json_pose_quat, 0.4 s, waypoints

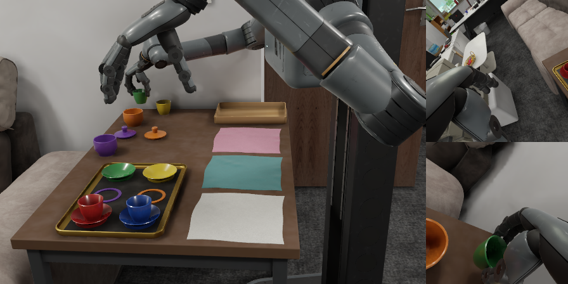R 514 -578 93, -11 -16 -98, 81 -59 1, 48, tips 17 13 124, 26 78 124, 6 78 124, -13 42 57. L 415 442 389, 0 0 -100, -100 0 0, 96, tips 17 13 122, 29 -106 123, 6 -107 125, -18 -107 121. Base. Camera 377 1150 584, -7 -92 -38, -99 9 -4
{"right": {"position": [0.514, -0.578, 0.093], "rotation": [0.050, 0.887, 0.450, -0.085], "gripper": 0.048, "thumb": [0.017, 0.013, 0.124], "index": [0.026, 0.078, 0.124], "middle": [0.006, 0.078, 0.124], "ring": [-0.013, 0.042, 0.057]}, "left": {"position": [0.415, 0.442, 0.389], "rotation": [0.000, 0.707, -0.707, 0.000], "gripper": 0.096, "thumb": [0.017, 0.013, 0.122], "index": [0.029, -0.106, 0.123], "middle": [0.006, -0.107, 0.125], "ring": [-0.018, -0.107, 0.121]}, "base": [0.000, 0.000, 0.000]}

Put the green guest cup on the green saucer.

{"right": {"position": [0.518, -0.515, 0.118], "rotation": [0.053, 0.870, 0.483, -0.087], "gripper": 0.033, "thumb": [0.018, 0.025, 0.123], "index": [0.025, 0.072, 0.124], "middle": [0.006, 0.073, 0.124], "ring": [-0.013, 0.043, 0.056]}}
